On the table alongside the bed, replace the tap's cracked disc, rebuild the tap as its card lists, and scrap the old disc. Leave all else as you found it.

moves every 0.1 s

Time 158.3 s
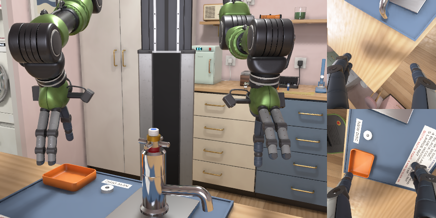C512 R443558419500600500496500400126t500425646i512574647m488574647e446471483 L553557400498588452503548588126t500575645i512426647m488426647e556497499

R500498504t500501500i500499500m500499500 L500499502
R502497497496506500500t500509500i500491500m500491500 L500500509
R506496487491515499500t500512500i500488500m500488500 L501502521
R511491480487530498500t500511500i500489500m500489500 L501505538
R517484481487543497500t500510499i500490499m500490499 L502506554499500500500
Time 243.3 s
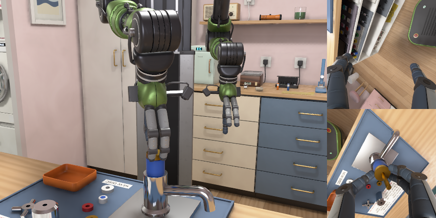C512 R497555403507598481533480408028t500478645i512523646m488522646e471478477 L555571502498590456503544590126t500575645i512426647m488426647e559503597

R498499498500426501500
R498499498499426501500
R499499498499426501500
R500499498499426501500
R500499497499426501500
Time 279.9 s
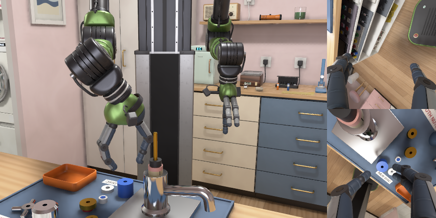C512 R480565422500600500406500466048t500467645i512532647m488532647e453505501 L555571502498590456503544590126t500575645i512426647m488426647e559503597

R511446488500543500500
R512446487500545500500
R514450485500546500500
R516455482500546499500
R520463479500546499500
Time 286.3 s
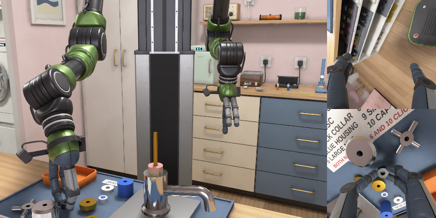C512 R450584404500600500443500582016t500484645i512518647m488516646e444505502 L555571502498590456503544590126t500575645i512426647m488426647e559503597

hold
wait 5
R501500501
hold
hold
R501500501500501500500t500506498i500494498m500494498
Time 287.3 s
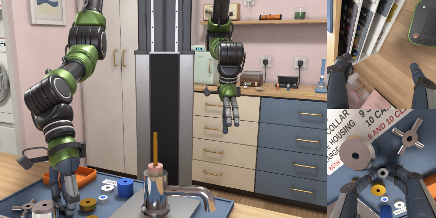C512 R450586404500600500443500582016t500484645i512518647m488516646e444505501 L555571502498590456503544590126t500575645i512426647m488426647e559503597

R501500501500503500500t500502499i500498499m500498499
Rt500499500i500501500m500501500
R500499501500504500500t500498500i500502500m500502500
R500498501500504500500t500497500i500503500m500503500
R500495501500504500500t500496500i500505500m500504500
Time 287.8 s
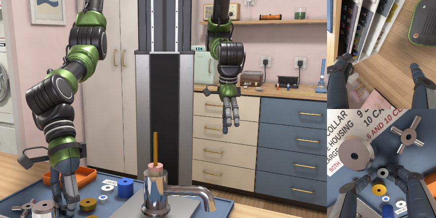C512 R451586404500600500446500584020t500482645i512520647m488518647e444505501 L555571502498590456503544590126t500575645i512426647m488426647e559503597

R500486501t500488500i500511500m500511500
R502474501t500490500i500507500m500509500
R511462501t500493500m500506500
R523452500500499500500
R535445499
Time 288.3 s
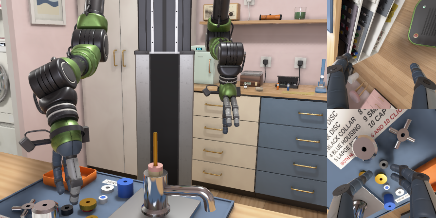C512 R453575404500600500448500585040t500471645i512528647m488528647e446507504 L555571502498590456503544590126t500575645i512426647m488426647e559503597

R544442499500498500500
R549441499500498500500
R551441499500498500500
R553443498500498500500
R555446498501497500500
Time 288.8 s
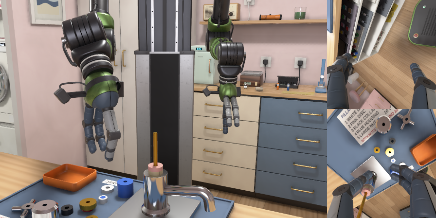C512 R473551403500600499446500584040t500471645i512528647m488528647e452506503 L555571502498590456503544590126t500575645i512426647m488426647e559503597

R557455498
R557467499500498499500
R549481500
R539490500500499499500
R523496500500499500500
